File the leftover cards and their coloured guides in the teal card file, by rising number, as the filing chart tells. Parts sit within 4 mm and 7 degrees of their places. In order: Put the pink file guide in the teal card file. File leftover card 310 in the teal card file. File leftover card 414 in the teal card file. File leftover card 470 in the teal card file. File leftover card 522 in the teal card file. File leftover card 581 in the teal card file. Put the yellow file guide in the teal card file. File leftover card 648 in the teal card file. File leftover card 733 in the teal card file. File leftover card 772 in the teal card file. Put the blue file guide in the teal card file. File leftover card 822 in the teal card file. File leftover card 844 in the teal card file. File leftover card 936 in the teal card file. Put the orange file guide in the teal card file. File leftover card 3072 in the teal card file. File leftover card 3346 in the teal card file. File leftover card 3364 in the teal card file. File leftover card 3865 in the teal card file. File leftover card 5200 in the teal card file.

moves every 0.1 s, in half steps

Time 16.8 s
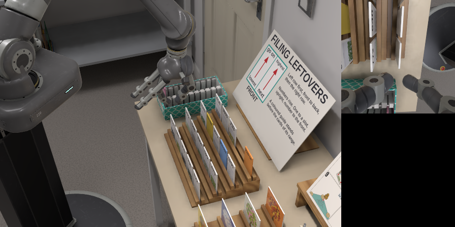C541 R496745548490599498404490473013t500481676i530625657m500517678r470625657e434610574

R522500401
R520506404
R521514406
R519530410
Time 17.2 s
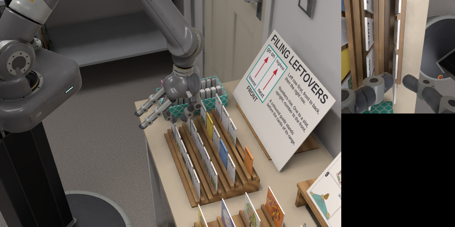C541 R501747526490599498404489473013t500481676i530625657m500517678r470625657e444612564

R516544421
R511554448
R507554474
R500542492
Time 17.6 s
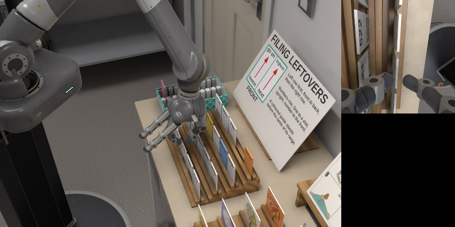C541 R504758514489599498404489474013t500481676i530625657m500517678r470625657e456619558

R500526500
R500512500
hold
hold
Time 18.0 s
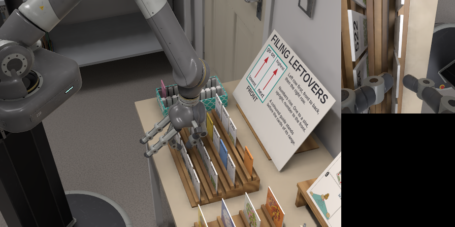C541 R504762514490599497404490474013t500481676i530625657m500517678r470625657e457621558

hold
R498500500t500504500m500495500
R498502500
Rt500504500m500495500
Rt500504500m500495500
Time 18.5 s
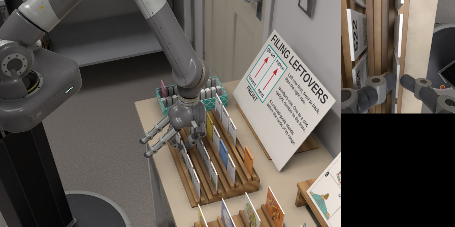C541 R503762514490599497404490474005t500484676i530625657m500512678r470625657e457621558

Rt500504500m500495500
R500498500t500504501m500495500
R500488500t500502499m500495497
R500472500t500505497i500496503m500489494r500496503
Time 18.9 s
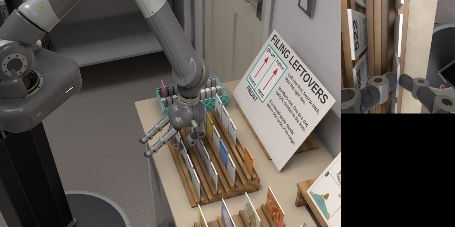C541 R504761514490599497404490474001t500486677i530625657m500510679r470625657e457621558

R500446500t500508495i500492507m500485492r500492507
R500424500i500493506r500493506
R498410500t500509496i500492506m500486494r500492506
R498408502i500492506r500492506
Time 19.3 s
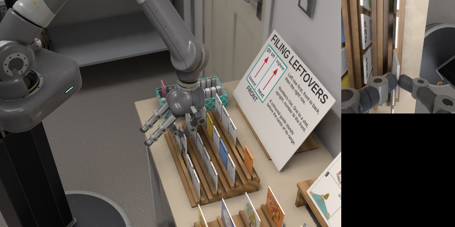C541 R503745514491600497404490474000t500487675i530616664m500509677r470616664e449611558

R496420521i500492506r500492506
R493438544i500492505r500492505
R489462572
R487484593
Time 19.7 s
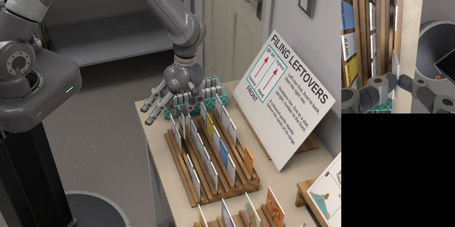C541 R502731523491600498404490474000t500487675i530606671m500509678r470606671e438603561

R485498601i500496502r500496502
R485506601i500494503r500494503
R485510599
R485510601i500495502r500495502
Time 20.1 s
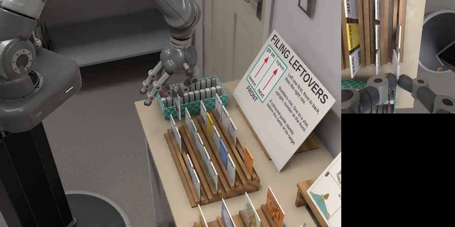C541 R499732546490599497404490474000t500487675i530600674m500509678r470600674e429604570

R485510601i500496502r500496502e468518544
R483512600i500496502r500496502
R483512600
R485510599
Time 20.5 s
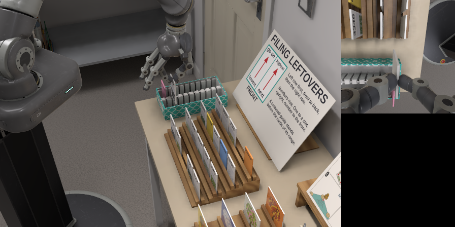C541 R496734569490599497404489474000t500487675i530596676m500509678r470596676e422608580

R484512598
R486510597
R488508585
R488508568
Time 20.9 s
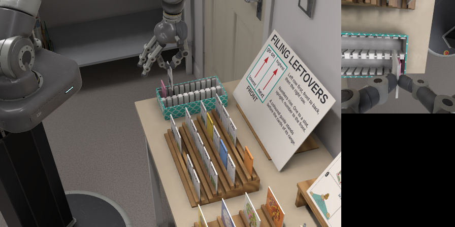C541 R493736590490599497404489474000t500487675i530596676m500509678r470596676e417613587

R491506545
R496502528
hold
R500500502
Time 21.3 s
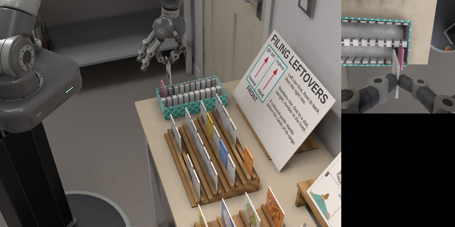C541 R491737597490599497404489474000t500487675i530596676m500509678r470596676e416615590

hold
hold
R500514498
R498530498
